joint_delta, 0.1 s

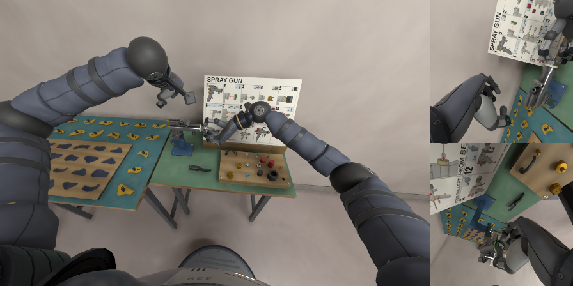R joints 63 21 -63 85 105 -62 145, 534 109 1016, 0 100 7, -23 7 -97, 9, tips 17 27 107, 18 58 109, 6 44 74, -10 40 66, -21 39 60. L joints 91 46 -70 117 52 -101 29, 548 226 1122, 17 50 -85, -94 33 0, 18, tips 17 -24 106, 17 -70 107, 6 -43 75, -10 -40 66, -22 -39 60. Torso joints 684. Base. Camera 129 10 1394, 67 8 -74, 12 -99 0

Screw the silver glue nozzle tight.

R511436523342665349592491t501506498i501496496m500500498r500500498l500500498 L500500500501500499501499t500500500i500500500m500500500r500500500l500500500 B500500500
